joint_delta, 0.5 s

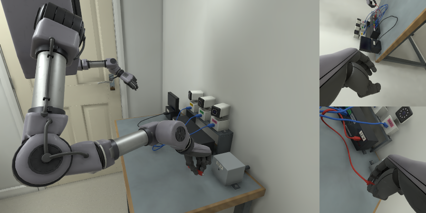R joints -25 40 115 18 -47 5, 388 -437 64, 9 -22 -97, 97 23 4, 5, tips 15 38 123, 21 58 126, 5 58 125, -12 43 55, -28 40 51. L joints -7 59 104 97 -47 -93, 488 424 152, 58 0 -81, -19 97 -13, 29, tips 15 -25 124, 22 -69 125, 5 -69 125, -11 -40 66, -27 -38 59. Torso joints 726. Base. Camera 22 -800 514, 46 81 -37, 87 -49 0

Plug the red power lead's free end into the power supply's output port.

R477627490776576244495t505531485i498478490m500482490r500500500l500500500 L500500500499500501499t500499500i500500500m500500500r500500499l500500500
